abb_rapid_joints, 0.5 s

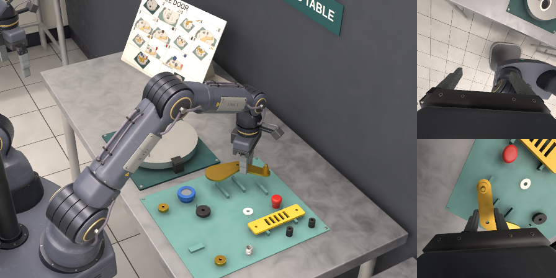R joints -7 46 -16 70 -10 64 67, 585 -249 69, 0 0 -100, -92 -40 0, 33. L joints -30 -28 -13 107 -26 105 13, 218 311 309, 0 0 -100, 0 -100 0, 110. Torso joints 511. Base. Camera -436 -1137 1172, 56 57 -60, 72 -70 1
T_ROB_R: MoveAbsJ [-7.4,46.1,-15.7,69.7,-9.8,64.1,67.3], vmax, fine, tool0;
T_ROB_R: g_MoveTo 33.4;
T_ROB_L: MoveAbsJ [-29.9,-27.8,-13.1,107.1,-26.0,105.4,12.8], vmax, fine, tool0;
T_ROB_L: g_MoveTo 110.0;
Set_torso [510.5];
Set_base [0.0,0.0,0.0];

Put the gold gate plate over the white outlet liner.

T_ROB_R: MoveAbsJ [-22.0,45.2,-15.4,73.6,-9.6,66.4,81.5], vmax, fine, tool0;
T_ROB_R: g_MoveTo 23.1;
T_ROB_L: MoveAbsJ [-29.9,-27.8,-13.1,107.1,-26.1,105.3,12.8], vmax, fine, tool0;
Set_base [0.1,0.1,0.0];
